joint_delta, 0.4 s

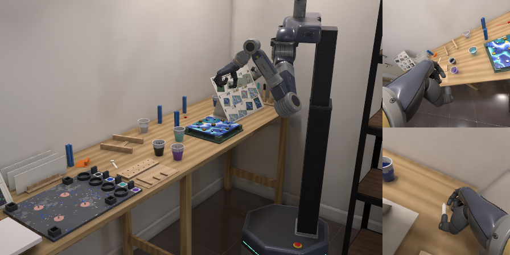R joints 78 46 -29 33 63 -63 -49, 391 -634 44, 12 32 -94, 93 -37 0, 15, tips 17 26 106, 17 68 107, 6 43 74, -10 40 66, -21 39 59. L joints 98 56 -47 127 74 -105 7, 322 379 365, 0 0 -100, -100 0 0, 15, tips 17 -26 107, 17 -68 108, 6 -44 74, -10 -40 66, -21 -39 60. Torso joints 710. Base. Camera -37 2302 934, 25 -90 -36, -96 -26 0

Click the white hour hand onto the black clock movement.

R498501502493501506494501t500500500i500500500m500500499r500500500l500500500 L500500500500500500500501t500500500m500500499r500500500l500500500 B500500500
